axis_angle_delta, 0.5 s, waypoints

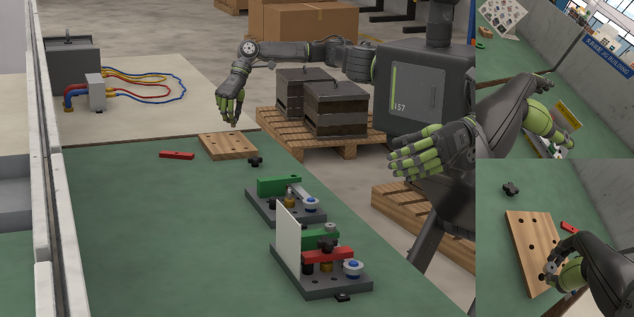R 184 -623 79, 0 -4 -100, 96 29 -1, 17, tips 15 28 124, 23 60 125, 6 59 125, -10 40 60, -21 39 55. L 515 257 266, 53 -78 -32, -83 -56 -1, 96, tips 15 12 123, 21 -106 124, 4 -106 125, -13 -107 122, -28 -104 102. Base. Camera 1610 1066 710, -61 -72 -33, -76 65 -1

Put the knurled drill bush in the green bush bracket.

right position: 3.9 9.3 3.9; rotation: -0.65 -0.30 0.70 20.0; gripper: 0.2; thumb: 0.0 1.1 -0.2; index: -0.1 -0.5 -0.1; middle: 0.0 -0.7 -0.3; ring: -0.1 0.2 -0.3; little: 0.0 0.2 -0.3
left position: 0.0 0.1 0.0; rotation: -0.91 0.28 -0.32 0.1
base: 0.0 0.0 0.0
